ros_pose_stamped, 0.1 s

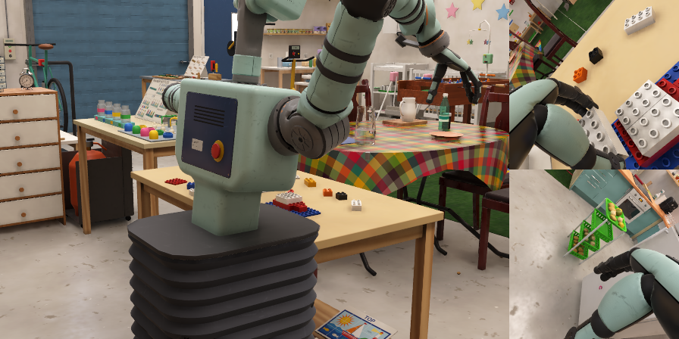R 371 -310 434, 0 0 -100, 91 -42 0, 81, tips 13 -10 103, 18 89 104, 3 90 105. L 472 454 80, 0 0 -100, -100 -1 0, 58, tips 13 -4 104, 17 -75 105, 3 -75 105. Base. Camera -731 -1192 563, 54 81 -21, 83 -55 0
right_pose: {position: {x: 0.3715, y: -0.3105, z: 0.4340}, orientation: {x: 0.844, y: 0.537, z: -0.001, w: 0.000}}
right_gripper: {position: 0.0806}
right_thumb: {thumb_x: 0.0126, thumb_y: -0.0104, thumb_z: 0.1033}
right_index: {index_x: 0.0178, index_y: 0.0890, index_z: 0.1043}
right_middle: {middle_x: 0.0034, middle_y: 0.0896, middle_z: 0.1053}
left_pose: {position: {x: 0.4724, y: 0.4544, z: 0.0800}, orientation: {x: 0.711, y: -0.703, z: 0.000, w: 0.000}}
left_gripper: {position: 0.0582}
left_thumb: {thumb_x: 0.0126, thumb_y: -0.0043, thumb_z: 0.1045}
left_index: {index_x: 0.0173, index_y: -0.0747, index_z: 0.1051}
left_middle: {middle_x: 0.0028, middle_y: -0.0754, middle_z: 0.1049}
base: {forward: 0.0000, left: 0.0000, turn_left: 0.000}

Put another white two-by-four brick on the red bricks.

right_pose: {position: {x: 0.3716, y: -0.3102, z: 0.4341}, orientation: {x: 0.844, y: 0.537, z: -0.001, w: 0.001}}
right_thumb: {thumb_x: 0.0126, thumb_y: -0.0103, thumb_z: 0.1033}
left_pose: {position: {x: 0.4726, y: 0.4520, z: 0.0740}, orientation: {x: 0.708, y: -0.706, z: -0.001, w: -0.003}}
left_gripper: {position: 0.0434}
left_thumb: {thumb_x: 0.0136, thumb_y: -0.0262, thumb_z: 0.1023}
left_index: {index_x: 0.0170, index_y: -0.0602, index_z: 0.1043}
left_middle: {middle_x: 0.0031, middle_y: -0.0682, middle_z: 0.1042}
base: {forward: 0.0001, left: -0.0002, turn_left: 0.000}
